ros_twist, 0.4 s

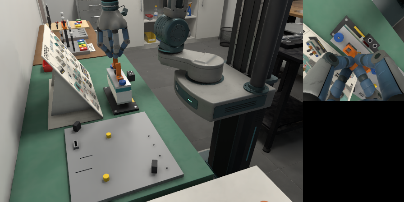R 400 -118 1045, 0 0 -100, 2 100 0, 2, tips 0 -9 157, 15 0 157, 0 11 157, -15 0 157. Base. Camera 576 738 1359, -30 -79 -53, -93 36 -1

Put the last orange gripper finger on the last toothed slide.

twist: {linear: {x: 0.000, y: -0.001, z: -0.020}, angular: {x: 0.00, y: 0.03, z: 0.00}}
gripper: {position: 0.000}
thumb: {thumb_x: 0.000, thumb_y: 0.000, thumb_z: 0.000}
index: {index_x: 0.000, index_y: 0.000, index_z: 0.000}
middle: {middle_x: 0.000, middle_y: 0.000, middle_z: 0.000}
ring: {ring_x: 0.000, ring_y: 0.000, ring_z: 0.000}
cmd_vel: {linear: {x: 0.000, y: 0.000}, angular: {z: 0.000}}
